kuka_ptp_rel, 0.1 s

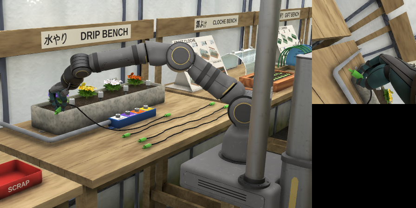R joints -22 48 22 57 -62 54 49, 627 268 147, 16 -26 -95, 98 12 13, 7, tips 12 29 104, 21 49 106, 5 48 105. Torso joints 497. Base. Camera -544 1264 580, 58 -77 -26, -79 -61 3

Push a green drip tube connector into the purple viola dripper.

PTP_REL {A1 -0.40, A2 0.19, A3 -1.59, A4 1.18, A5 -5.48, A6 -0.83, A7 -0.79}
GRIP(0.0)
